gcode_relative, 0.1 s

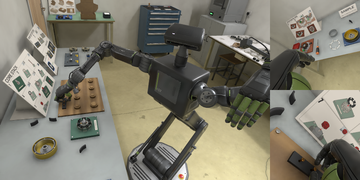R 506 -481 10, -5 -15 -99, 91 -42 2, 6, tips 17 32 107, 18 62 108, 7 43 74, -10 40 66, -21 39 60. L 281 403 438, 0 0 -100, -100 0 0, 96, tips 15 12 123, 21 -106 124, 4 -106 125, -13 -107 122, -28 -104 102. Base. Camera 804 495 774, -57 -60 -56, -76 65 7

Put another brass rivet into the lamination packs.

T1 G91 G1 X0.0 Y0.0 Z0.0 A0.0 B0.0 C0.0 S0.0
T1 M100 (thumb) 0.0 2.5 0.0
T1 M100 (index) 0.0 -2.9 0.0
